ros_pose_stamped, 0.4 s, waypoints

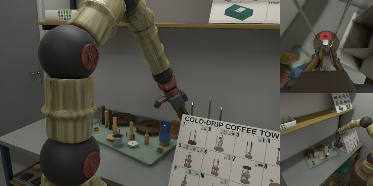R 562 -285 978, 11 -48 -87, -97 -23 1, 19. Base. Camera -361 -225 1397, 94 17 -28, 19 -98 2
pose: {position: {x: 0.5616, y: -0.2851, z: 0.9777}, orientation: {x: 0.759, y: -0.600, z: 0.196, w: 0.160}}
gripper: {position: 0.0190}
base: {forward: 0.0000, left: 0.0000, turn_left: 0.000}

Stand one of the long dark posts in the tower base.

pose: {position: {x: 0.5619, y: -0.2854, z: 0.9457}, orientation: {x: 0.759, y: -0.600, z: 0.196, w: 0.158}}
gripper: {position: 0.0101}
base: {forward: -0.0002, left: 0.0001, turn_left: 0.000}
